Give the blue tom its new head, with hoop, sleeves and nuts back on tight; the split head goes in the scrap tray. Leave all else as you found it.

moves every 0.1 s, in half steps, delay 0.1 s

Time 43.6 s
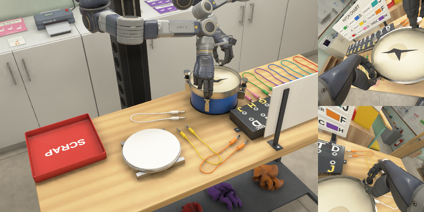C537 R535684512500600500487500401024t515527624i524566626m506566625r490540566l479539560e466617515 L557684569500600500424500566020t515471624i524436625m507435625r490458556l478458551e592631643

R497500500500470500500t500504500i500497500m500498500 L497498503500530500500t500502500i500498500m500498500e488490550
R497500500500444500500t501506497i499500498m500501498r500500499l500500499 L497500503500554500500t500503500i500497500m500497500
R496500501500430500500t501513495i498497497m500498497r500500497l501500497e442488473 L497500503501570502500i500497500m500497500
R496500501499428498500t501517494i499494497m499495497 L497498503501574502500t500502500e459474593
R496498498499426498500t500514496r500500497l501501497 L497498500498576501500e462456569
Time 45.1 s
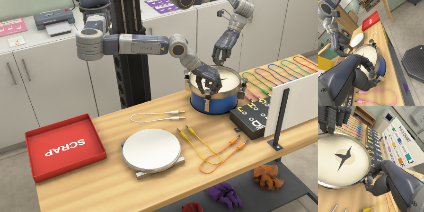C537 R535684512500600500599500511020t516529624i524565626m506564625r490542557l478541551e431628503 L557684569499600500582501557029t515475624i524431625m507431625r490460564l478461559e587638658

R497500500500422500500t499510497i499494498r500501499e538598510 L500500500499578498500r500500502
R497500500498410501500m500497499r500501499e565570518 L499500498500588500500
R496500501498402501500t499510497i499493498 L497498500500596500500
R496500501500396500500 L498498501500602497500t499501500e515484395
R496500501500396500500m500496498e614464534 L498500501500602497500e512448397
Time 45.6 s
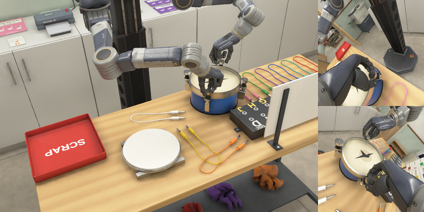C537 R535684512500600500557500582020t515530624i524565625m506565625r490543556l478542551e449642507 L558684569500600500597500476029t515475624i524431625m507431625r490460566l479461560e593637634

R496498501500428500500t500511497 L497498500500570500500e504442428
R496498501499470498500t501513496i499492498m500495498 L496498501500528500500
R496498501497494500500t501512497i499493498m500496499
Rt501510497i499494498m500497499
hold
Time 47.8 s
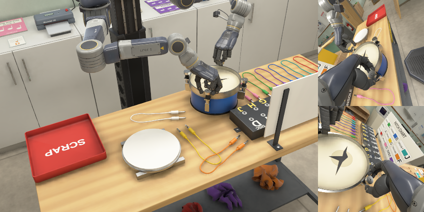C537 R534684512500600500596500472029t514525624i524569625m506569625r490540562l478540556e432632503 L557684569500600500553500585019t514470624i524436625m506436625r490459559l479460554e583621666

R500496500499568498500r500500502l501499503 L496498501500434500500
R497498500500564500500r500500502 L496498501500436500500e488460508
R497498500500564500500r500500502 L494498502500436500500r500499499l500499499e498502504
R498500501500564500500r500500502l500500501 L494498502500436500500e510542497
R500500503500566500500 L496498501500436500500e521576485
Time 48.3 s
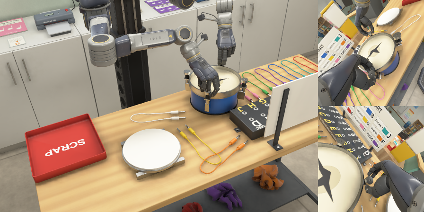C537 R535684512500600500562500422030t514524624i524569625m506569625r490540565l479539559e444629505 L557684569500600501494499600019t513470624i524436625m506435625r490458556l478459551e580616668

R498498501500566500500 L496498501500434500500e529594470
R498498501500570500500 L496498501502428499500t505485496r500499499
R497498500499580498500 L496498501502418499500
R497500500500584500500e574508537 L497498500500414497500
R496500501500558500500 L497496500500440497500
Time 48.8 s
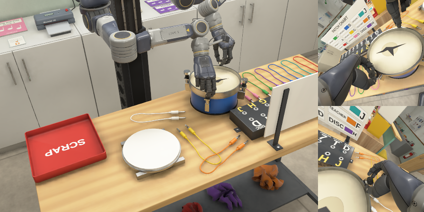C537 R535684512500600500496500400030t514524624i524569625m506569625r490540566l479538559e462630512 L557684569499600499431500573019t515469624i524435625m506435625r490457556l478459551e590630648

hold
R496498501500504500500 L496498501502494499500
R497498503
L497498500
Rt501501500i500497500m500499500 Lt502488496m500507497
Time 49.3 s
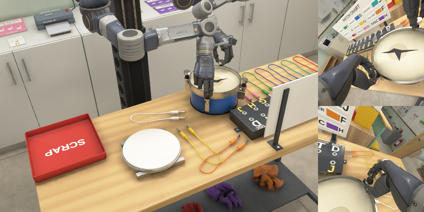C537 R535684512500600500486500401030t514524624i524569625m506569625r490540566l479538559e465630513 L557684569500600500424500565019t515469624i524435625m506435625r490457556l478459551e592631642

R497498500500496500500t501510500i500489500m500490500 L497498500502504499500t501495498i499503499m500503499
R497498500500490500500t500511500i500488500m500489500 L496498501500510500500t500501500i500499500m500499500
R496498501500470500500t500510500i499497499m500496500 L496498501500530500500t500501500i500498500m500498500
R497500503500446500500t501505498i499499498m500500498l500501500e455494475 L496498501500554500500t500502500i500497500m500497500
R497500503500432500500t501511496i498495498m499496497r500500497l500501498 L497498503500568500500t500503500i500497500m500497500
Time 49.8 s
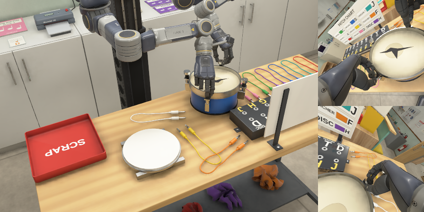C537 R535684512499600500509500400021t515529625i524564625m506565626r490540566l479539559e460630510 L557684569500600500440500580024t515472624i524433625m506433625r490457556l478459551e589630653

R496500501499426498500t501516494i498491497m499492496l501500497e466500482 L498498504500574500500i500499500e459478593
R496498501502426499500t500513496i499492498m500493498r500500497l501501497e428496472 L498500501500576500500t500503500i500499500m500499500r500501502l500500501e462460567
R494498500502426499500t499509497i499494498m500495498r500500497l501501498 L500500500500572500500r500503503l500501504
R496498498502428499500r500500497l501501498 L500498500498570501500r500502506l500501503
R497498500502430499500t499511497m500494498r500500497l500500498e440498486 L500496500498570501500r500501504l501502505e495498510
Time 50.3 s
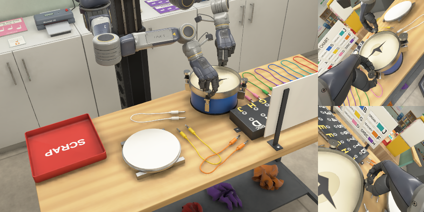C537 R535684512500600500570500429019t516529624i524563625m506565625r490540561l479540555e442630504 L557684569500600501504499600029t515475624i524431625m506431625r490460559l478460554e581623669

R496498501500430500500t499514496i499493498r500500497l500500498e448490492 L500498503497572500500l500500503e503500497
R494498500500428500500t499515496m500493498l500500498e473498497 L498498501497574500500r500500502l500500503e514544480
R496498498500426500500i499492498r500501498l500501498 L497498500500576500500r500500502
R496500498502424499500r500501498 L496500501500578500500r500500502
R496500498502424499500l500501499 L498500501500578500500r500500502l501500501e529530438
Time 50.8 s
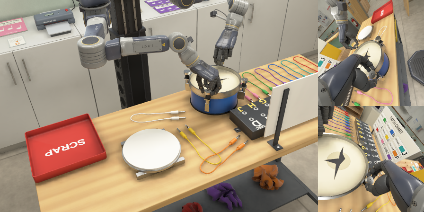C537 R535684512500600499599500490019t516530624i524563625m506564625r490541557l479541552e431632503 L557684569500600500567500574029t515476624i524431625m506431625r490460563l478460558e585633663

R496500498500422500500 L497498500500578500500r500500502
R496500498501420502500t498514496r499501499l500501499 L497500500500578497500r500500502l501501501e528506426
R497498497501414502500e556546513 L498500501500586497500
R496498498501406502500 L500498500500594500500
R496500498501398502500 L499498498500600500500e517498393
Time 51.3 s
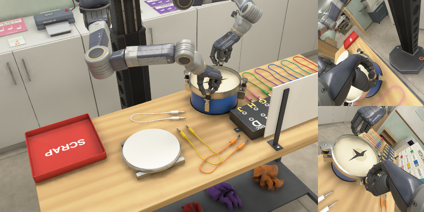C537 R535684512500600499577500563019t516530624i525563625m506565625r490542556l478542551e441643505 L557684569500600500600500504029t515476624i524431625m506431625r490460566l479461560e592635642

R499500498501394502500 L497500500502604499500e510480389
R497498500501412502500 L497500500502586499500e505458414
R496498501501454502500 L497500500500544500500
hold
hold
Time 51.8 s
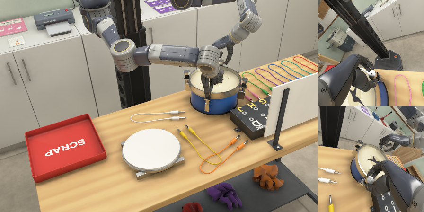C537 R535684512501600500528500596018t516530624i525563626m505565625r490542556l478542551e459639511 L557684569500600500585500447029t515476624i524431625m506431625r490460566l479461560e593630625

hold
R497498500500504500500t499507498i499495499m501496498r500501500 L497498500500496500500t500493500i500506500m501507500
R497498500500512500500t500501500i500499500m500499500r500501500 L497498500500488500500t500489500i500511500m501512500
R496500501500534500500t500499500i500501500m500501500r500499500 L498500501500466500500t500489500i499511500e501498528
R497500503498560501500t500497500i500502500m499502500r500499500 L497500503499440498500t501497499i499499500m499500499
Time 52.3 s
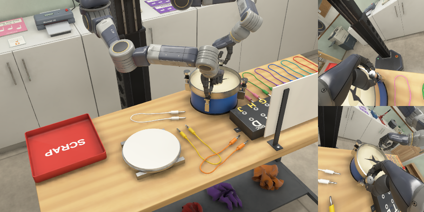C537 R535684512500600500540500592021t515529624i525565626m506566626r490542556l478542551e455640509 L557684569499600500591501458020t513472625i525437626m507437627r490460566l479461560e593630628

R498500501498586501500t500496500i500504500m500503500 L498500501500414497500t503490496i498500498m499502496r500500497l500500498e495506583
R497500503500602500500m500503500 L498500501500398500500t504483494i498503497m499505495e488500600
R495498504502600499500m500501500 L497498503498400501500t504485495i499505498m500506497r500500497l501500497
R497496505500590497500i499502500r500499502l500499501e440484488 L495496504500408500500t503485496i499509498m500508498r500500497e479492589
R497496503500586497500t500499500m501500500r500499506l501498505 L495498504500414500500l501499497
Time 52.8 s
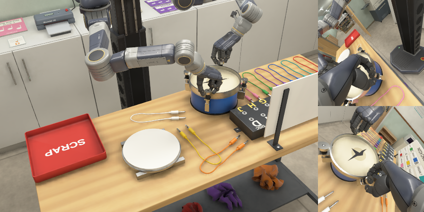C537 R535684512499600499595501530028t515525624i525569626m505569626r490541557l478542551e434641504 L558684569500600500591499541019t514470624i523435625m506436625r490460562l479461557e589629653

R497498503502584499500r500499505l500498504 L494498502500416500500r500500497e471472567
R498498504502582499500t500499500l501498504e500476497 L494498502500418500500i499508498r500500497l500500498
R500498503500580500500r500500502l501498503 L497498503498420501500i499507498l500500498
R498498501499574498500i499500499r500500502l501499503 L497498503497426500500r499499498l500500498
R498498501499568498500r500500502 L495498504500432500500
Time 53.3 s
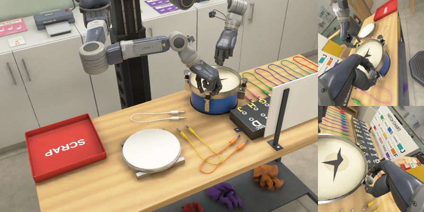C537 R535684512500600500590500457030t515525624i524570626m506569626r490540563l479538557e434635503 L557684569500600500539500592019t514470624i524436625m506436625r490460558l479460553e581617667

R498498501502564499500r500500502 L494498502502436499500e490456503
R497500500502564499500r500500502l500500501 L494500502500438500500r500499499l500499499e500504503
R498498501500564500500r500500502 L494500502500438500500e513546497
R500498503500564500500 L494498502500436500500e523578483
R498498501500564500500l500501501 L494498500500434500500r500499499l500499499e533588464
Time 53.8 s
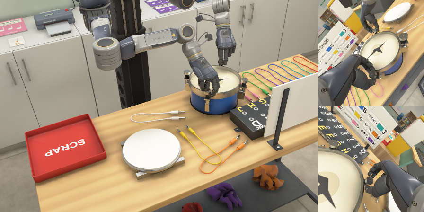C537 R535684512500600500550500413030t515525624i523570625m506569626r490540566l479538559e448633506 L557684569499600500481500598019t514470624i524435625m506436625r490459557l478459552e582621667

R497498500500570500500 L494500500502428499500
R497498500500580500500e576504533 L494498500502418499500
R497500500500582500500 L494498500500416497500
R498500501500554500500 L497498500500444497500
R497500503500520500500
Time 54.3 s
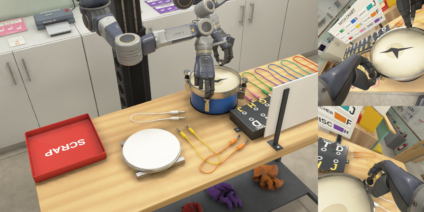C537 R535684512500600500488500401030t515525624i523570625m506569626r490540566l478539560e464635513 L557684569499600500425500566019t514470624i524436625m506436625r490458556l478458551e592630643

L496498501499496498500
hold
hold
hold
hold
R496498501500496500500t500507500i500494500m500492499 L497498500502504499500t502491498i499505499m500504499
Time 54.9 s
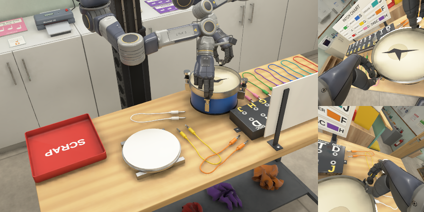C537 R535684512500600500486500401030t515525624i523570625m506569626r490540566l478539560e465635513 L557684569500600499424500565019t514470624i524435625m506436625r490458556l478458551e592630643

R496498501500488500500t500511500i500490500m500488499 L497498500502512499500t500499500i500501500m500501500
R497498500500464500500t500511500i500489500m500490500e473490484 L496498501500534500500t500501500i500499500m500499500
R497500500500442500500t500503499i500502500m500499499 L496500501500558500500t500502500i500497500m500497500
R496500501500430500500t501511496i499501499m500497497r500501498l501500498 L496500501500572500500t500503500i500496500m500496500
R496500501500426500500t501517494i499498498m499494496r500500497e431496472 L497498503500574500500t500503500e458470589
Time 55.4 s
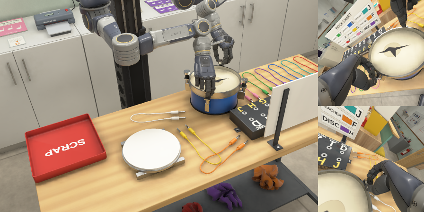C537 R535684512500600500518500402021t515528625i524564625m507564626r490540566l478539560e455633508 L557684569500600501448500585024t514472624i524433626m506433626r490458556l478458551e586629660

R496500498500426500500i499495498r500500497l501500497 L497498503500574500500i500499500
R496498498502428499500t500517495i499492498m500490497r500500497e429500479 L500498500498572501500
R496498498502430499500t499516495r500500497l500500498 L502498499498572501500
R496498498499430498500r500500497l500500498e440500488 L500498500497570500500m500499500r500500501l500500501
R497500500499428498500i499493498r500500497l500500498e448494492 L497498500497572500500r500500503l500501504e508562491
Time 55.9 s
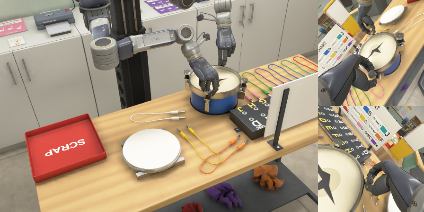C537 R535684512499600500576501435019t516530624i523564625m507564626r490540561l479539556e438633503 L557684569500600500513500599029t514475624i524431626m506431626r490458556l478458551e580624670

R497500500500424500500 L496498501500576500500t501501500r500501503l500501503
R496500498503422500500r500501497l500501498 L496500501500580500500r500502507l501502505
R496500498503422500500 L497500500500582500500l500500503
R496500498500420500500 L497500500500580500500l500500503
R496500498499420498500t498516495m499490496r500501499l500501498 L498498501500580497500r500500502l500500502e530508427
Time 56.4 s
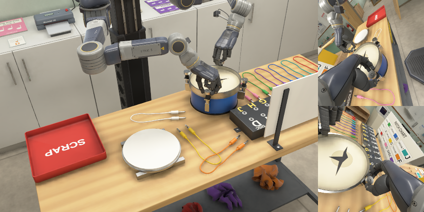C537 R535684512499600500600501501019t516530624i523564625m507564626r490541557l479540553e432638503 L557684569499600500576501565030t515476624i524431626m506430626r490460564l478460557e586639658

R496500498500416500500 L498498501500584497500r500500502
R496500498500408500500e560506509 L497498500500590500500e526496407
R497500497500402500500r499501499 L499500498500596500500
R497500497498396501500 L500500500502602499500l501501501e515484392
R497500500498396501500 L497500500502604499500e511448399
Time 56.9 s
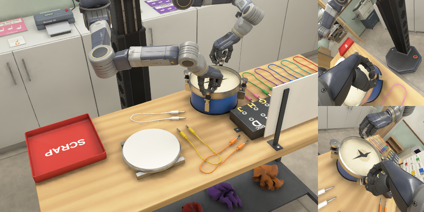C537 R535684512500600500565500576019t516530624i523564625m506564625r490542556l478541551e449640507 L557684569500600500599500486030t515476624i524431626m506430626r490460566l478460559e592637634

R497498500500428500500 L497498500500572500500e505440432
R497498500501470502500 L497498500500528500500
hold
hold
Rt497513496i500495499m500491497r500501499
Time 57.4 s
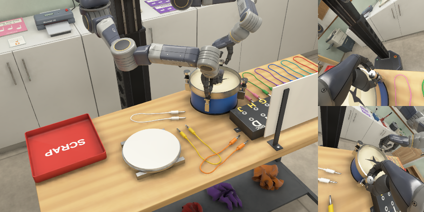C537 R535684512500600501528499596019t516530624i523564625m506564625r490542556l478541551e460638511 L557684569500600500585500447030t515476624i524431626m506430626r490460566l479461559e593630625

Rt497511497i500496499m500493497e507498502 Le499516498
Rm500492497 Le499536498
Rt498513496i499495498m500491496 Le497542497
R496500501499502498500t499507498i499497499m500495498 L498500501499498498500t500492500i500509500m500509500
R496500501499506498500t501500500i500500501m500500501 L498500501499494498500t500488500i500512500m500513500e498516501
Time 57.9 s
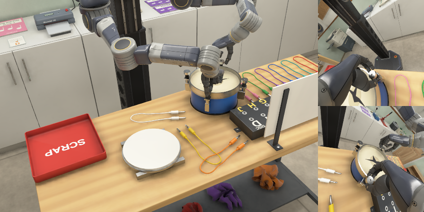C537 R535684512500600501528500596019t515530624i524564625m506565625r490543556l478541551e459638511 L557684569500600500585500447029t515475624i524431626m506431626r490460566l479461559e593636625

R497500500500522500500t500499500i500502500m500502500 L497498503500478500500t500491500i500506500m500508500e499512514
R497500500498546501500t500498500i500503500m500503500 L497498503500452500500t500495498i499501498m500502497r500500499l500500499
R497500500498574501500t500496500i500504500m500503500e421514473 L498500501500426500500t502488495i499503497m499504495r500500497l500500498e496510569
R496498501500594500500i500503500m500502500 L498500501500406500500t503483494i498506497m499508495l501500497
R495498504500600497500e408498479 L496498501500400500500t503485495r500500497e483510597
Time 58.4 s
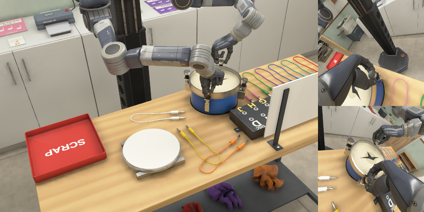C537 R535684511499600499566501575028t515526624i524569625m506569626r490543556l478541551e443641505 L558684569500600500599500488019t515470624i524436625m506434625r490460564l479461558e592640640

R497496505500594497500r500499501l500499501 L496496501500406500500i499508498m500510497r500500497l501499497
R497496503502586499500r500499502l501498503 L496496501500414500500r500500497e476502579
R498500501502582499500r500499505l501498505 L497498500500420500500m500509497r500500497l500500498
R497500503502578499500m500500499r500499504 L498498501500422500500t502485495r500500497l500500498e474488567
R498498504502578499500r500499506 L497496503499422498500
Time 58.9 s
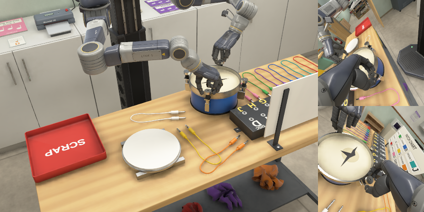C537 R534684512500600500600500501030t515525624i524570625m506570626r490542560l479539555e431632503 L557684569500600501575500566019t515470624i524437625m506435625r491460560l479460554e585640662

R500498503500578500500r500499505l500500502e522474505 L498496501499424498500e476468549
R500498503499578498500r500499504 L498498501500424500500t501485496r499499498l500499499
R500498500499578498500r500500502l500500502 L498498501500424500500
R500498500500578500500t500499500e559486510 L497498503500424500500e495476510
R500498500500576500500l501500502 L497498503500424500500r500499499l500499499
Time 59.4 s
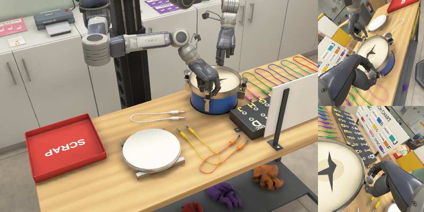C537 R534684512500600500576500435030t515525624i524570625m506570625r490540566l478539558e441627504 L557684569500600500513500599019t515470624i524437625m506435626r490460557l479459552e580631671

R500498500500576500500e568492518 L498498501500424500500
R498498501500576500500 L498498501502424499500
R498498501500580500500 L498498501502418499500r500498499
R498500501500584500500e577510534 L498498501500414500500
R498500501500574500500 L498498501500424500500
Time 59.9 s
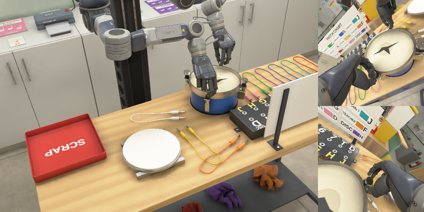C537 R535684512500600500512500401031t515524624i524570625m506570625r490540566l479539559e460627511 L557684569500600500444500583019t515470624i524437625m506435626r490458556l478458551e589633652

R497500503500540500500 L498498501502458499500
R495498504500512500500
hold
L498498504500500500500
hold
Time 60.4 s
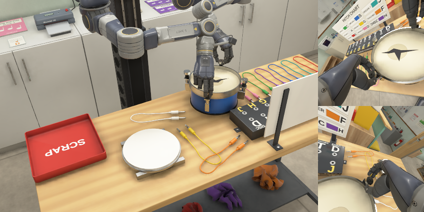C537 R535684512500600500486500401031t515524624i524570625m506570625r490540566l479539559e465628513 L557684569500600500424500565019t515470624i524437625m506435626r490457556l478458551e592634643

hold
R498500501500496500500t500507500i500494500m500494500 L498498501500504500500t501491498i499504499m500506498
R498500501500488500500t500512500i500489500m500489500 L498498501500512500500t500498500i500501500m500501500
R497498500500464500500t500511500i500489500m500489500e470492484 L498498504500536500500t500501500i500499500m500499500
R497498500500440500500t501503498i499501499m500501499 L497498503502560499500t500502500i500497500m500497500
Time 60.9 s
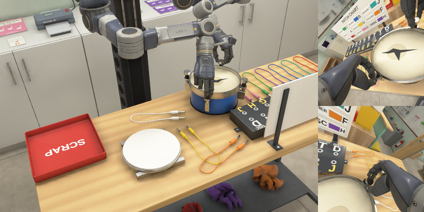C537 R535684512500600500494500400021t515528625i525564626m506564626r490540566l479539559e462627512 L557684569500600500429500570021t516471625i524436625m506435626r490457556l478458551e590634649

R496500501500426500500t501511496i498500498m500499497r500500498l500500498e434490469 L497500503503574500500t499503500i500497500m500496500e462486604
R496500501500420500500t501517493i498496497m500496496r500500497 L496500501501582502500t499503500i500497500m500496500e459442593
R497498500500420500500t501515495r500500497l501500497 L497498503498582501500e460394564
R497498500500428497500t500515496i499491498m500493498r500500497 L498496501496574501500e468410533
R497496500500434497500r500500497l501501498e440504486 L502496499496566501500e482456513
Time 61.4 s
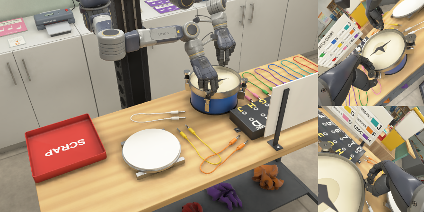C537 R535684512499600500560500420020t516530624i523565625m506565624r490540563l479539557e444626505 L557684570501600502491498600029t515475625i525431625m506430626r490457556l478458551e581617668

R497498500500436500500i499492498r500500497l500500498 L503498497498564501500r500501501l500501501
R497498500500434500500r500500497l500500498 L502498499498566501500r500501502l500502504
R497498500500428500500 L498498501498572501500i499499500m500501500r500502506l500501503
R497498500500424500500r500501497l500501498e476516497 L497498503498576501500r500501504l501501505e524558466
R497498500500424500500 L497498500499578498500
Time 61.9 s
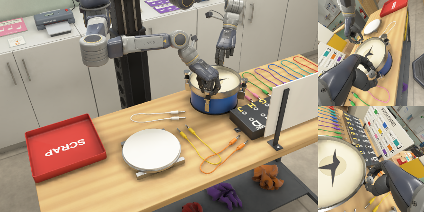C537 R535684512500600500596500472020t516530624i523565625m506564625r490540559l479539554e432630503 L557684569500600500552500585030t515475625i524431625m506430626r490459560l478460554e583627665

R497498500500424500500e498534501 L499498498499578498500r500502503l501501504e532528439
R497498500500422500500t499515495r500501499l500501499 L497498500500578500500r500502503l500500502
R497498500500418500500 L498500501500580500500r500501503l500500502e527514418
R497498500500408500500e561558516 L498500501500590500500
R497500500500400500500r499501499l500501499 L498500501499598498500r500499501
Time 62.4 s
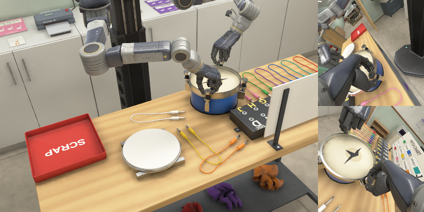C537 R535684512500600500590500544020t516530624i523565625m506564625r490542557l478541552e438641504 L557684569500600500596501527030t515475625i524430626m506431626r490461564l479461559e591633646

R497500500501394502500 L499500498500604497500r500499501e516496389
R497500500498392501500 L499498498502606499500e509478387
R496498501500422500500e590468531 L498498501502576499500e503472424
R496496501498466501500 L497498503500532500500
hold
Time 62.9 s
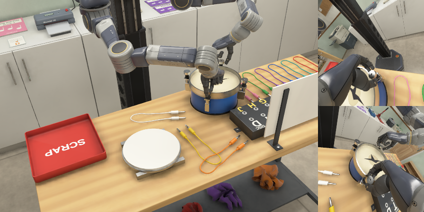C537 R535684512501600501529499596019t516531624i524566625m506564625r490542556l478542551e459638511 L558684569500600500585500447030t515475625i524430626m506431626r490460566l479461560e593630625

R494498502
Rt498514496r500501500
Rt499512497i499492498 Lt500498500i500502500m500503500
R496498501500502500500t500506499i500497499m500497499 L497500500500496500500t500490500i500510500m500511500
R496498501500506500500t501500500i500501500m500501500r500499500 L497500500500492500500t500488500i500512500m500512500
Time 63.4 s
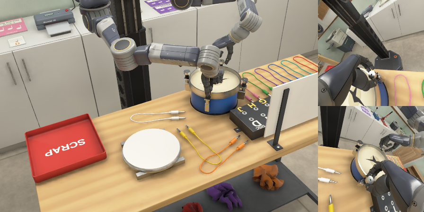C537 R535684512500600500528500596020t514530624i524565625m506564625r490543556l478542551e459638510 L557684569500600500585500447027t515474625i524432626m506433626r490460566l479461560e593630626

R496500501500528500500t501499500i500502500m500502500 L498498501499472498500t500496499i500501499m500502498
R496500501500554500500t501497500i500503500m500503500 L498500501499446498500t501490496i499500498m499504496r500499498l500500498e501498547
R496500501500578500500i500503500 L498500501500422500500t502484494i498504497m499508495r500500497l501500497
R497498503500596500500e408510476 L498498501500404500500t502488496i499504499m499507497e492502592
R495498504500600500500t500498500m500501500r500499504l500500502 L496496501500400500500t501492497r500500497l501499497
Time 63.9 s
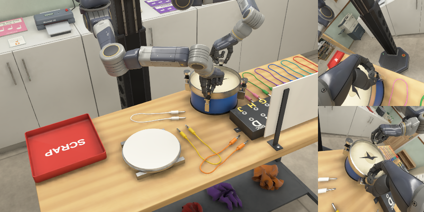C537 R535684512500600500569501572027t515527624i524569625m507568625r490542556l478542551e442641505 L558684569500600500600500491019t516469624i523435625m506434625r490460563l479461557e592630641

R495496504500592497500m500501500l500499503 L496496501500408500500t500492498r500500497e479494586
R497498503500584497500r500497504l501497504e455472491 L497498500500416500500l500500498
R498498501502580499500t500499500r500499505l501499504 L498498501500418500500t500490498r500500497l500500498
R500498503502580499500l500500502e493466495 L498496501499420498500t500491498i499503499m500506498l500500498e471466564
R500498503500580500500t500499500r500501503l500500502 L498496501499420498500r499499497l500499498
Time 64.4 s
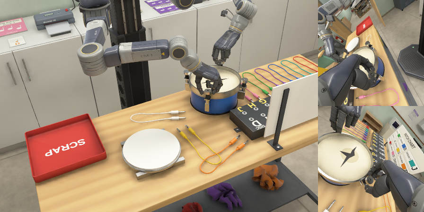C537 R534684512500600500600500498029t515525624i524570625m507569625r490540563l478540556e431634503 L557684569500600501573500568020t515470624i524436625m506434625r491460559l479460554e585625663

R500498503500576500500r500500502l500500502 L497498500498426501500t501489497i499504499l500499498e473438533
R500498500502570499500r500500502 L500498500500432500500t501488496i499505498m500508497
R500500500502566499500l500500502 L498498501500436500500t501489497m500507498r500499499l500499499e484446506
R498500501500564500500 L497498500500438500500t500490497m500507497r500498499e494488505
R498498501500564500500 L497498500500438500500t500491497i500504499e507530499
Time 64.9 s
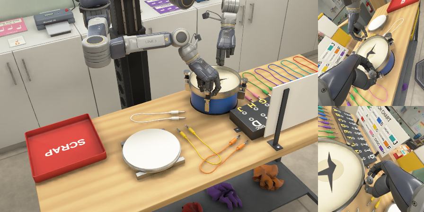C537 R535684512500600500577500437030t515524624i524570625m507569625r490540566l478540559e440629504 L557684569500600501516499599020t516470624i523435625m506434625r490459556l478459551e580612668

R498498501500564500500l501499501 L498498501500436500500t500492498m501506498e518562493
R498498501500564500500 L498498501500434500500t501491498e526586475
R500498503500566500500 L497498500499432498500t501489497i499505499m500507497e535590452
R500498500500574500500 L497498500499424498500t501491497i499504499m500507497
R498500501500584500500 L498498501500414500500t501489497m500508497
